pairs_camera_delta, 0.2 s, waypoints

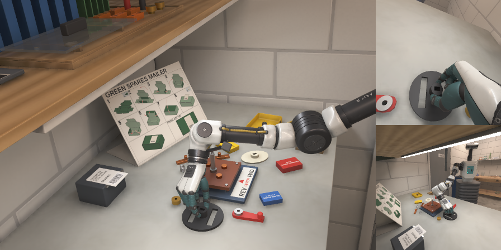R 42 250 1132, 28 92 28, -62 40 -67, 13, tips 15 28 124, 15 67 125, 6 44 72, -10 40 64, -21 39 58. Base. Camera 1620, -8 -89 -45

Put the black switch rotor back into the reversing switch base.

position x=+0 y=-13 z=-6 grip=-13 thumb thumb_x=+2 thumb_y=+22 thumb_z=-7 index index_x=+3 index_y=-23 index_z=-8 middle middle_x=+0 middle_y=+0 middle_z=-5 ring ring_x=+0 ring_y=+0 ring_z=-5 little little_x=+0 little_y=+1 little_z=-4 | base forward=+0 left=+0 turn_left=+0.0
